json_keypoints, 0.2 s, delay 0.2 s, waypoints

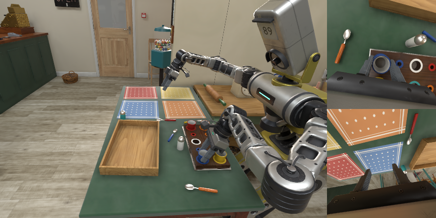R 485 -397 160, 47 2 -88, -3 100 0, 60. L 362 92 52, 41 -5 -91, -11 -99 0, 45. Base. Camera 589 629 543, -9 -88 -46, -100 8 4
{"right": {"points": [428.3, -399.5, 265.6, 486.0, -437.4, 159.7, 483.4, -357.4, 159.9]}, "left": {"points": [313.1, 98.3, 160.9, 358.5, 60.3, 51.7, 365.5, 124.5, 51.4]}, "base": [0.0, 0.0, 0.000]}

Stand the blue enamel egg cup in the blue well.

{"right": {"points": [429.4, -399.8, 266.2, 485.6, -437.6, 159.4, 483.0, -357.8, 159.6]}, "left": {"points": [313.2, 98.2, 160.2, 357.2, 48.2, 50.9, 366.9, 136.5, 50.5]}, "base": [-0.1, 0.0, 0.000]}
